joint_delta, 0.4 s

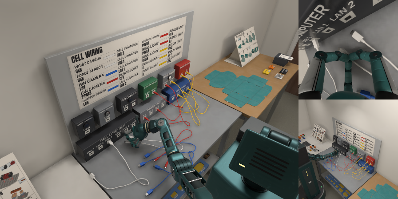R joints 119 56 48 66 -72 111, -86 -639 25, 32 -42 -85, -51 68 -53, 1, tips 0 -6 134, 9 5 137, -9 5 136. Torso joints 485. Base. Camera 435 14 976, -57 -55 -61, -70 71 1

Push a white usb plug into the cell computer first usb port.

R502494547490480539499t500508495i485491487m515491488 B500500500
